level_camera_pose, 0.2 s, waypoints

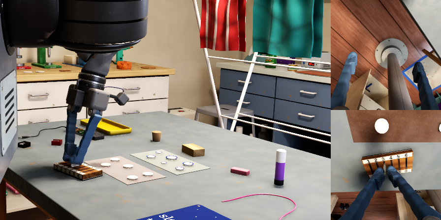R -197 316 1088, -19 96 -20, 73 0 -69, 8. L -366 105 855, 0 100 0, 97 0 -24, 124. Camera 352, 1 18 98, 100 -4 0
R451579522481596480573500431008 L409526464500600500597500476124

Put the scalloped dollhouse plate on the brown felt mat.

R451580522481596480573501431009
